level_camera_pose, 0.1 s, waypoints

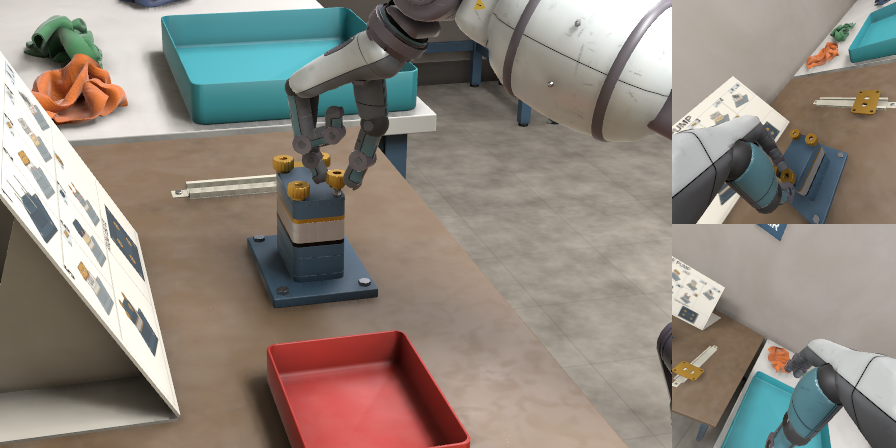R 57 140 1794, 0 100 0, -99 0 -13, 119, tips 21 -14 152, 30 130 154, 6 130 155. L 3 442 1152, 0 100 0, 94 0 -34, 8, tips 21 -37 153, 24 -76 155, 8 -56 78. Camera 585, 0 40 92, 100 -1 0
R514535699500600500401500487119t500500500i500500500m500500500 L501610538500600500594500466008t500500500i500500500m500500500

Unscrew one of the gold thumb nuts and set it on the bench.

L502606538500600500594500466000t502485496i502513495
